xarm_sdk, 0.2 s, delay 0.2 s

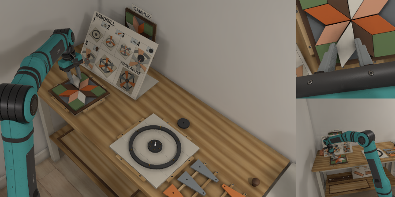R 554 516 56, 5 -24 -97, -98 -19 0, 37. Camera 74 -638 1176, 45 54 -71, 81 -59 7
arm.set_servo_cartesian([554.0, 515.9, 55.8, -179.9, -13.9, -79.1])
arm.set_gripper_position(287)

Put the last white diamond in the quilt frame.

arm.set_servo_cartesian([554.0, 515.2, 46.8, -179.9, -13.9, -79.0])
arm.set_gripper_position(237)
